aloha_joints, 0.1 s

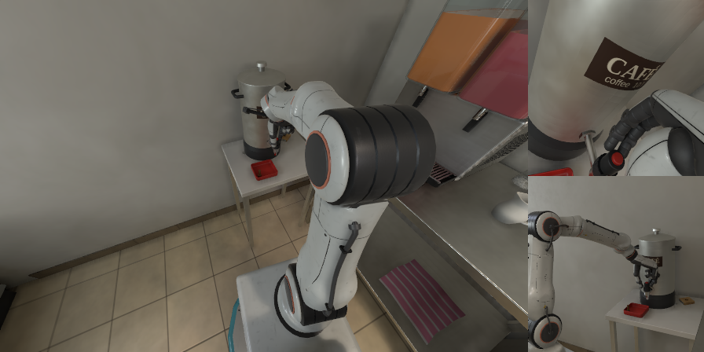R joints 7 5 108 -40 38 40, 658 -111 185, 7 1 -100, 82 -57 5, 33, tips 22 40 177, 34 94 178, 9 94 177, -14 59 82, -31 58 75. Torso joints 406. Base. Camera 17 134 692, 64 -19 -74, -28 -96 0
[0.118, 0.088, 1.893, -0.693, 0.667, 0.693, 0.24, 0.022, 0.040, 0.177, 0.034, 0.094, 0.178, 0.009, 0.094, 0.177, -0.014, 0.059, 0.082, -0.031, 0.058, 0.075, 0.406, 0.000, 0.000, 0.000]

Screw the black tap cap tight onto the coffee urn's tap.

[0.183, 0.054, 1.945, -0.408, 0.492, 0.344, 0.24, 0.021, 0.039, 0.176, 0.034, 0.094, 0.178, 0.009, 0.094, 0.178, -0.014, 0.058, 0.087, -0.029, 0.055, 0.080, 0.407, 0.000, 0.000, 0.000]
